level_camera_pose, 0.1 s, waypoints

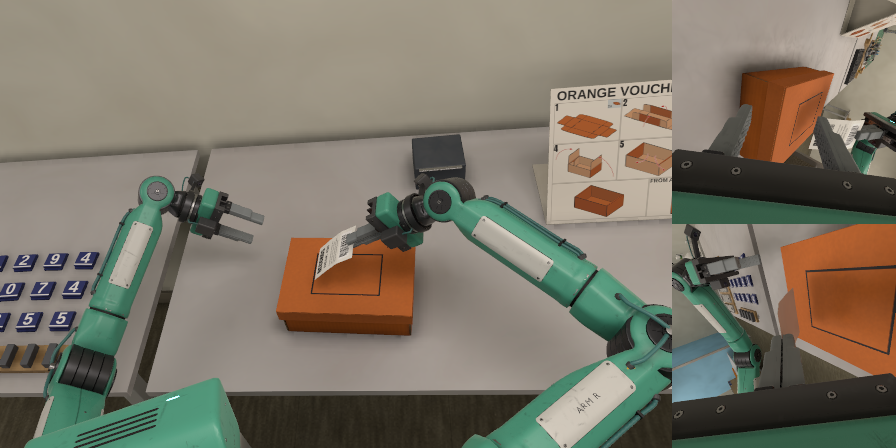R -83 859 681, -83 54 10, 54 84 -6, 0. L -308 932 792, 84 53 -8, 53 -85 -5, 66. Base. Camera 1070, -10 76 64, 99 14 0
R479715420417554510554584494000 L423733448584553492553415495066 B500500500

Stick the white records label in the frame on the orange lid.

R482729421417555511555584493000
